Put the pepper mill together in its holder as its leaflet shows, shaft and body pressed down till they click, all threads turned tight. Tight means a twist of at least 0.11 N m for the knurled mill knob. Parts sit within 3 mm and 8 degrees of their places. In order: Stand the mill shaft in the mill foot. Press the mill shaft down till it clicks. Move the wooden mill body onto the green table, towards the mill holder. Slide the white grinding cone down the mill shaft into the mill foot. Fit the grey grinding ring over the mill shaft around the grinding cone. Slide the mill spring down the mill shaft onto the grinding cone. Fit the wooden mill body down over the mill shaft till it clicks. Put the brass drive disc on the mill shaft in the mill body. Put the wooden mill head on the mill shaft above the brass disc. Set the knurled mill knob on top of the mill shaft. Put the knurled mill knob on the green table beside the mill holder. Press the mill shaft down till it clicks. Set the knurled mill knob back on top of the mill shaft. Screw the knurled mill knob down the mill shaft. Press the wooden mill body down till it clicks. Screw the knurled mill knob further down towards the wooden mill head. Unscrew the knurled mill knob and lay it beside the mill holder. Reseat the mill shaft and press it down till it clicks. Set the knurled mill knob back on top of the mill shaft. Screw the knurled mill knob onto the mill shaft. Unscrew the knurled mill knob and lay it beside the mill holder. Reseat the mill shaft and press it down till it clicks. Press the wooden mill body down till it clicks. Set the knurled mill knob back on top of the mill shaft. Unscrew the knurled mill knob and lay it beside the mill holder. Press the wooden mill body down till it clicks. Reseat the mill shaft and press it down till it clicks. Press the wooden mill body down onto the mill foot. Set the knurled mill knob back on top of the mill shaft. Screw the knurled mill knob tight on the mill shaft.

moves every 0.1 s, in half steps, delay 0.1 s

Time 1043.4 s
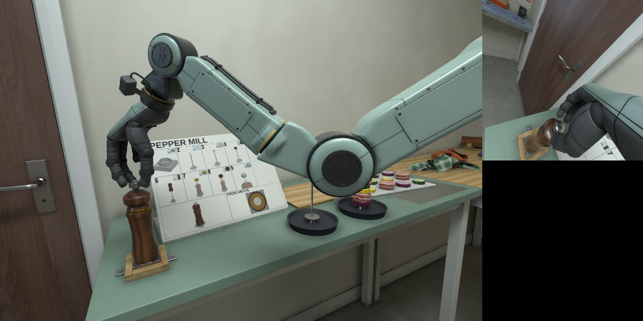C511 R441530372499600498415500553034t520529648i531582650m508583650r487548580e538523348

R500500497503582497500
R499498496503578497500
R499498498503572497500
R500498500503564497500
R500500497500560497500
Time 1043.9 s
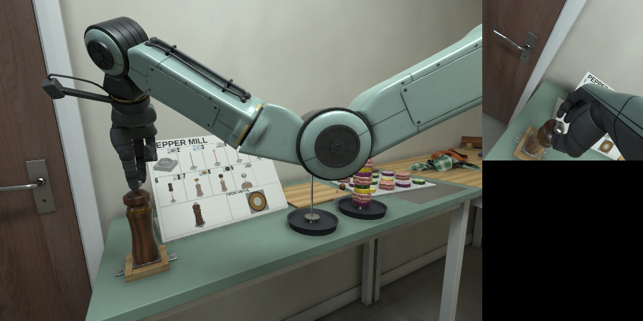C511 R441530372499600500475500597034t520529648i531582650m508583650r487548580e531512337

R500500497500552497500
R499498498502544499500
R500498500500538500500
R500498500500524500500
hold
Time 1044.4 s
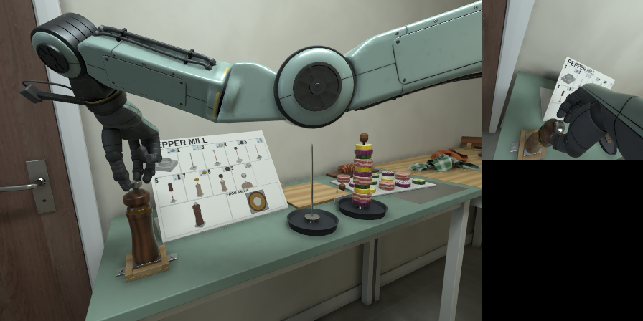C511 R440530371500600500520500598034t520529648i531582650m508583650r487548580e522491335

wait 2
Rt500502500i500498500m500498500
Rt500504500i500496500m500496500
Rm500496500
Rt500503500i500496500m500496500
Rt500503500i500496500m500496500
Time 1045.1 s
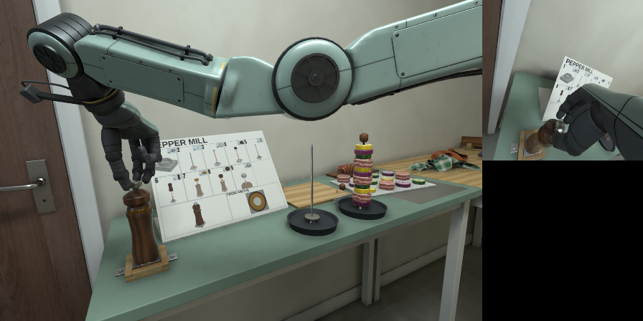C511 R440530371500600500520500598028t520533648i531579650m508579650r487548580e522491335

Ri500496500m500496500
Rt499503500i500496500m500496500
Rt499503500i500496500m500496500
Rt500503500i500496500m500495500
Rt500498500i500495500m500501500
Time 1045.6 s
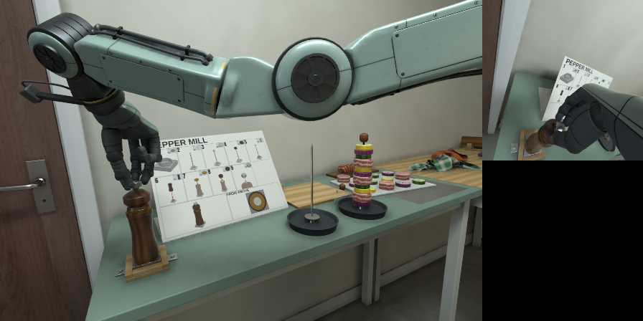C511 R440530371500600500520500598019t520536649i531573650m508573650r487548580e522491335

Rt501510498i499496499m500496498r500500499
Rt502524492i498491496m500490495r500500496
Rt503529490i497490495m500488494
Rt502523492i498490496m499489495r500500496
Ri498488496m499488495r500500497
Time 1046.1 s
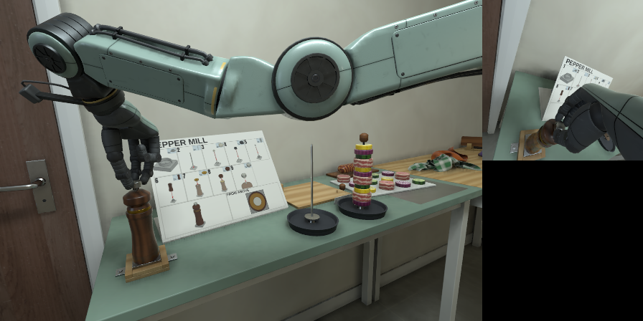C511 R440530371500600500520500598015t520539648i531572649m508573649r487548576e522491335

Rr500500497
Rr500500497
Rr500501497
hold
R500504500r500501497
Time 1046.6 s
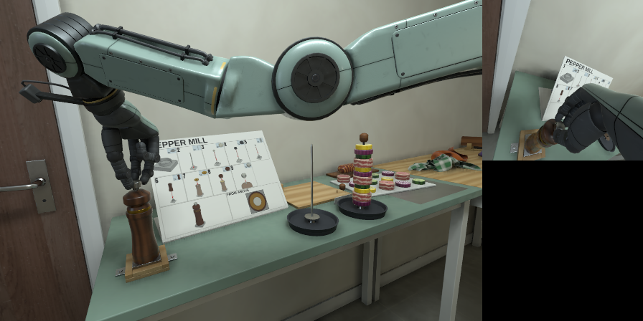C511 R440530371500600500520500598015t520538648i531572649m508573649r487549571e522491335

R500508500
R503514500t502524492m500487495r500501498
R501518502t502528490i497487495m500486494r500501498
R500520500499492498500t503531488i497485494m499484493r500502499
R499520498499476498500t503532487i497484494m499483493
R500520500500464497500
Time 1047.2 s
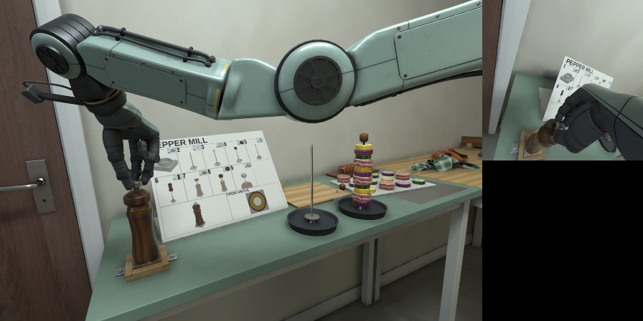C511 R440530371499600500515500599014t520539648i531571649m508572649r487551568e524496335

R501520502500456497500t503533487
R500520500499446498500
R500520500499440498500
R501520502499436498500
R501520502499428498500
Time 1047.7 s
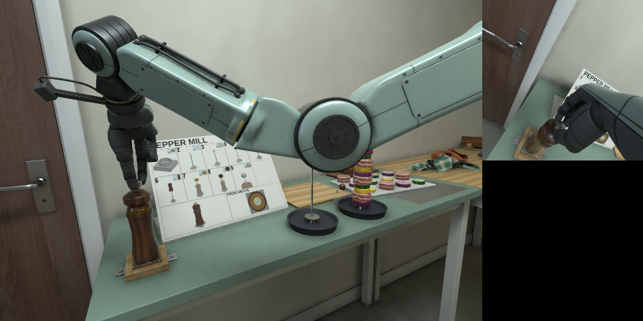C511 R441530371499600500473500596014t520539648i532571649m508572649r487552568e530511337

R500520503499420498500
R498520501499416498500
R500520503499416498500
R500520503499416498500
R500520503499416498500
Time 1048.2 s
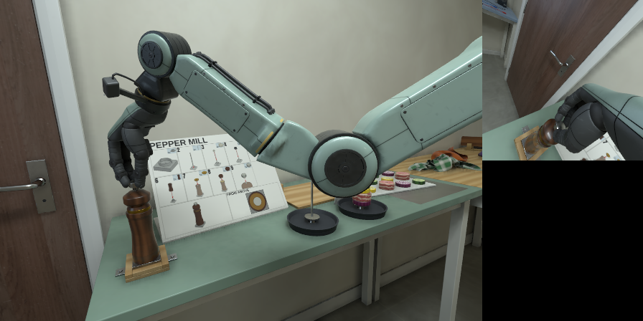C511 R441530372500600501411499545014t520539648i532571649m508572649r487552568e539523348

R500520503499416498500
R500520503496416498500
R500520503496418498500
R498520501499424498500
R498520501499430498500
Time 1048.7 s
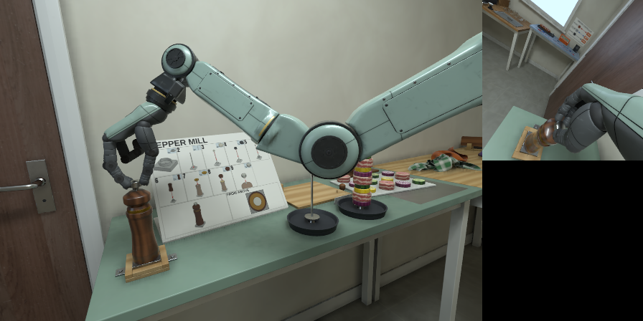C511 R440530372499600501405500468014t520539648i532571649m508572649r487552568e537514361

R498520501497434497500
R500520503499442498500
R498520501499450498500
R498520501499464498500
R500520500499482498500
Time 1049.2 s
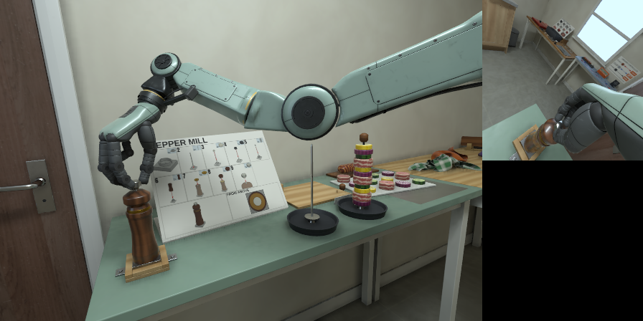C511 R440530372499600500436500423014t520539648i532571649m508572649r487552568e531496367

hold
hold
R500520503
R500518503
R498512501
R498508501
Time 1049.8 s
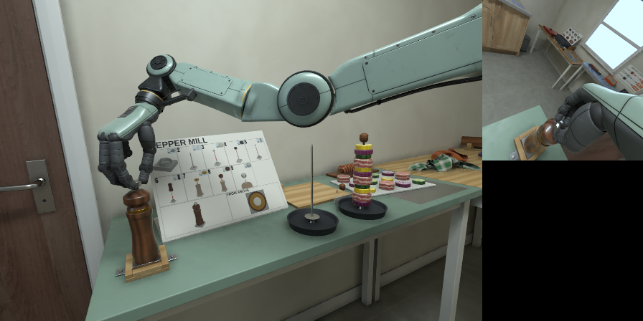C511 R440530372499600500440499420014t520539648i532571649m508572649r487552568e531495367

R498506501
R500504500
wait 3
Rt501517495i498492498m499491497
Rt500499500i500499500m500499500
Ri500501500m500501500
hold
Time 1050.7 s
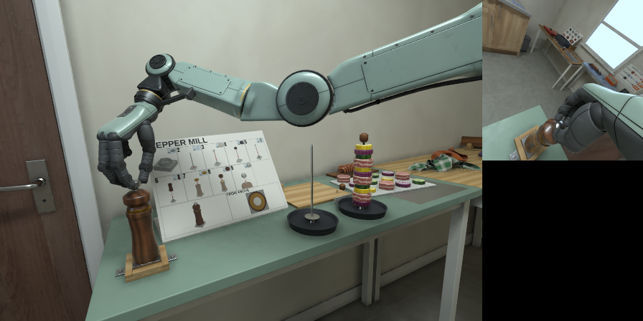C511 R440530372500600500440500420016t520538648i532572650m508573650r487552568e531495367

Rt500501500i500501500m500501500
Rt500500499i500501500m500501500
Rt500496500i500505500m500505500r500500501
Rt499492500i500510500m500510500r500498505
Rt499492501i499510500r500499506
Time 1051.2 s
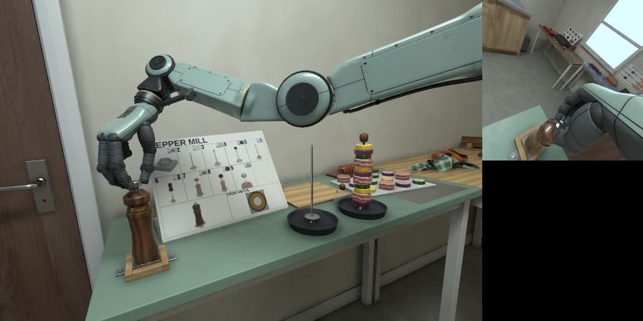C511 R440530372500600500440500420023t520534648i532576650m508577650r487552568e531495367

Rt499496500i499505500m500504500r500499506
Rr500499506
Rt500501500r500498505
Rr500499504
hold
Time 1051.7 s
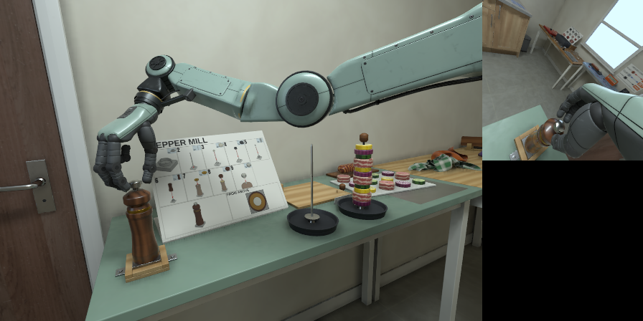C511 R440531372500600500440500420035t519529648i531583650m508583650r487549578e531495367

R500500500500510500500r500500501
R500498500500528500500
R500500500500540500500
R503502500500550500500
R502500499500558500500
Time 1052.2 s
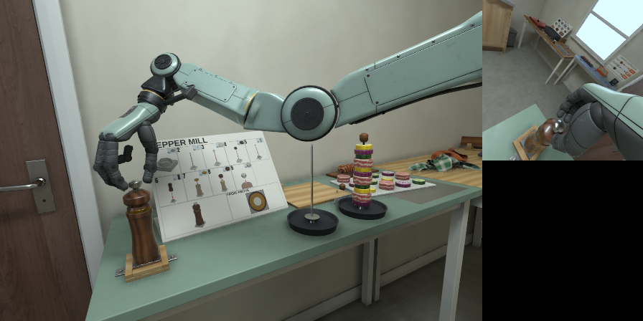C511 R440530372500600500426500433035t519529649i531583650m508583650r487549580e533503365

R500500497500562500500
R500500497502570499500
R500500500502576499500
R502500499500580500500
R502500499502582499500
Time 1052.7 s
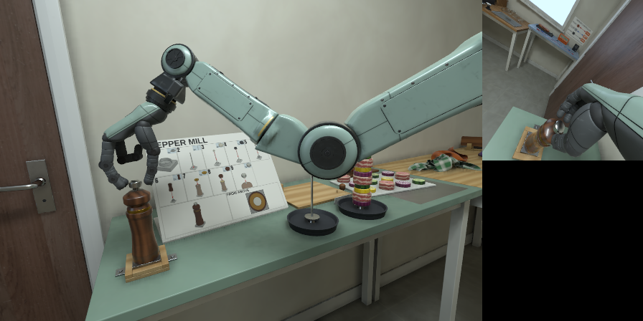C511 R440530372500600499400500499035t519529649i531583650m508583650r487549580e539521354

R499500498502582499500
R499500498502584499500
R500500497503586497500
R500498497503586497500
R499498498503582497500
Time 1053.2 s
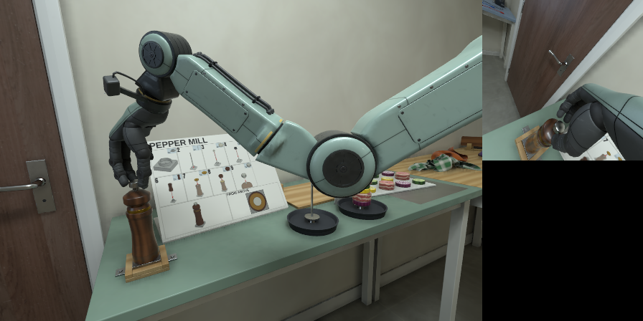C511 R441530372499600499431500572035t519529649i531583650m508583650r487549580e535519341

R499500498503576497500
R499500498502568499500
R499500498502562499500
R500498500502556499500
R500498497502548499500
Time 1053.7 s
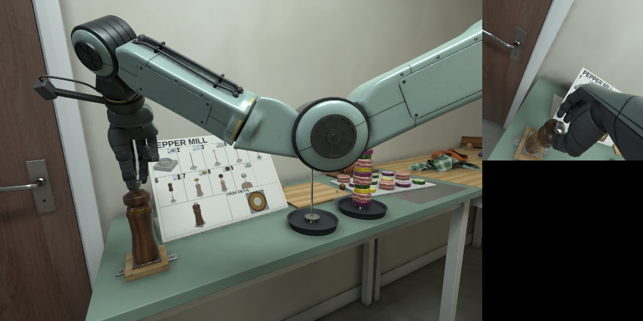C511 R440530372499600500492500600035t519529649i531583650m508583650r487549580e526503336

R499498498500542497500
R500498500499530498500
R500498500500514500500
hold
hold
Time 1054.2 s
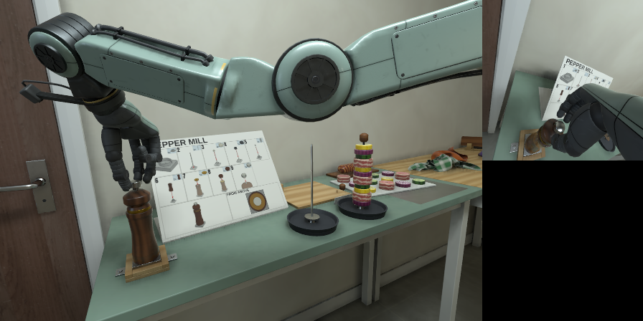C511 R440530371500600500520500598035t519529649i531583650m508583650r487549580e522491335

hold
Rt500503500i500497500m500496500
Rt500505500i500496500m500495500
Ri500496500m500495500
Rt500504500i500496500m500495500
Rt500504500i500496500m500495500
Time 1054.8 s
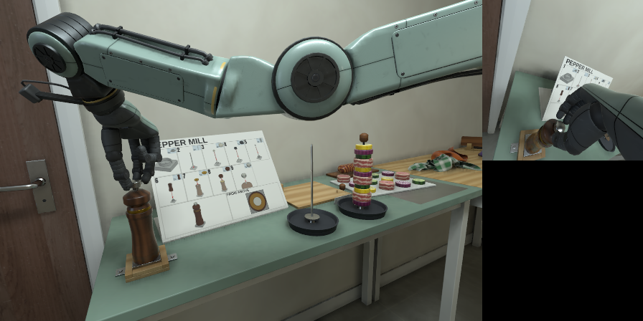C511 R440530371500600500520500598026t520534649i531579650m508578650r487549580e522491335

Rt500504500i500495500m500495500
Rt500504500i500495500m500494500
Rt500499500i500495500m500499499
Ri500495500m500500499
Rt500507498i499498499m500495498
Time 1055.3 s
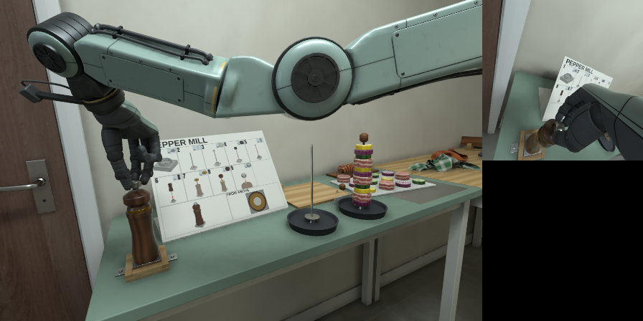C511 R440530371500600500520500598019t520536649i531573650m508574651r487549580e522491335

Rt502521494i498494497m499489496r500500497
Rt503529491i498491496m499487495r500500496
Rt502526491i498489496
Rm500487495r500500497
Rr500500497
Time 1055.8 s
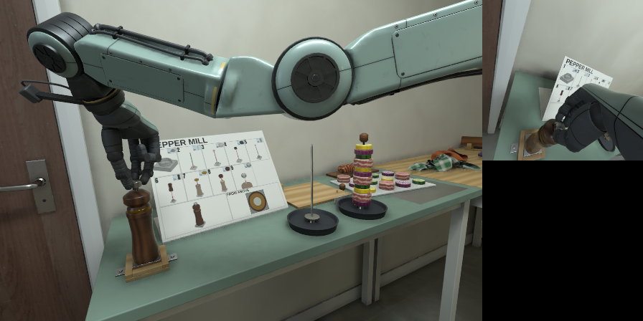C511 R440530371500600500520500598015t520539648i531572650m508573650r487549576e522491335

Rr500500497
Rr500500497
R501504502m499486494r500501497
R500510500
R500514500t502525491i498488496m499486493r500501497
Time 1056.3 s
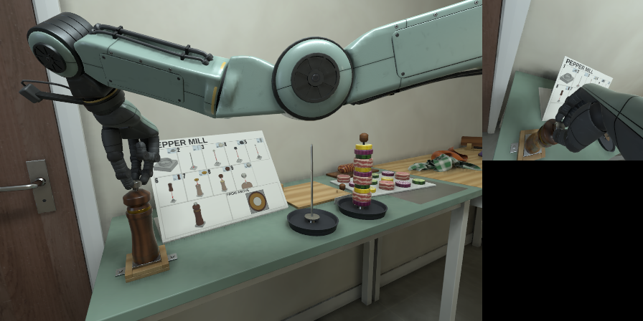C511 R440530371500600500520500598015t520539648i530572650m508573650r487549571e522491335

R500518500t502529489i498486495m499484492
R500520500499492498500t503532487i498485494m499483492r500501498
R500520500499476498500t503534486i497484494m499483492r499502499
R500520500499464498500
R500520500500456497500r500501499
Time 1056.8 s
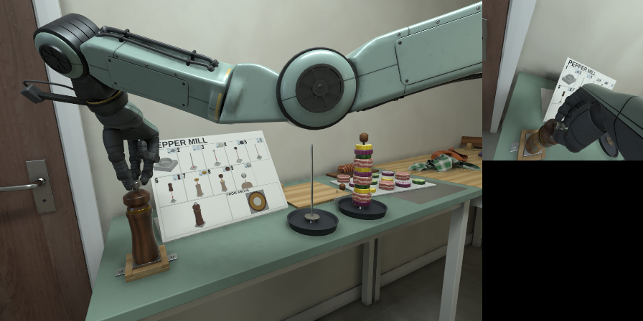C511 R440530371499600500508500600014t520539648i531572649m508572649r486551568e525500335

R500520500500446497500
R501520502499440498500
R501520502499436498500
R501520502499428498500
R500520503499420498500
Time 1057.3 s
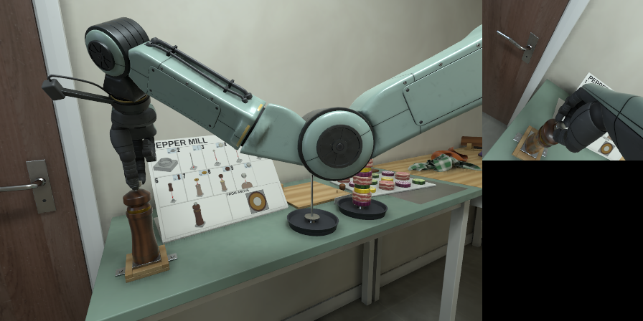C511 R441530371500600500455500589014t520539648i530572649m508572649r487552567e533517339

R500520503499418498500
R500520503499416498500
R500520503499416498500
R500520503499416498500
R498520501497416500500
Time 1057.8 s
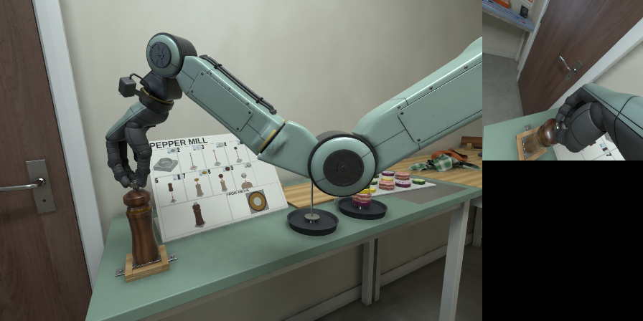C511 R441530372500600501405500530014t520539648i530572649m508572649r487552567e539522351

R498520501497416500500
R500520503499418498500
R500520503497424497500
R500520503497430497500
R498520501497434500500
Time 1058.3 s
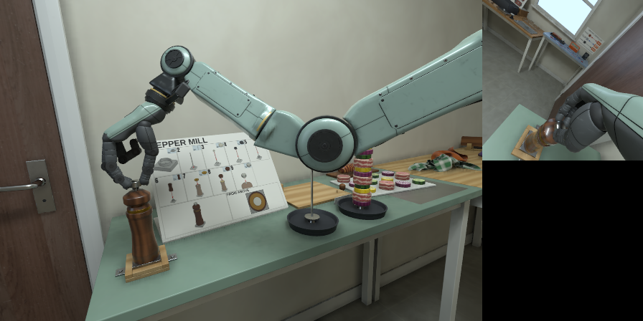C511 R440530372500600501410500456014t520539648i530572649m508572649r487552567e536510363

R498520501497442500500
R498520501499448498500
R498520501500462497500
hold
R501518502499496498500
